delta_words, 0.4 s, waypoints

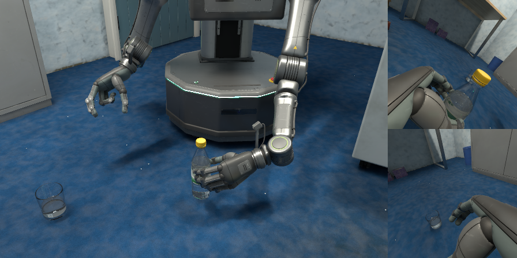R -286 511 991, 10 73 -67, -100 8 -6, 82, tips 18 2 148, 28 100 149, 7 103 149, -12 48 79, -25 46 71. L 33 643 851, -75 43 50, 55 0 83, 50, tips 17 -24 148, 24 -91 149, 5 -92 149, -15 -87 144, -32 -90 130. Camera 772, 0 51 86, 100 0 0

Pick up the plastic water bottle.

R right 66 up 11 near 111 tipaway 9 ccw 6 close 17t500510500i500495500m500492500r500500500l500500501 L right 5 up 35 near 61 ccw 14 tipleft 1 close 15t503470492i500518496m500508498r501504499l500500500
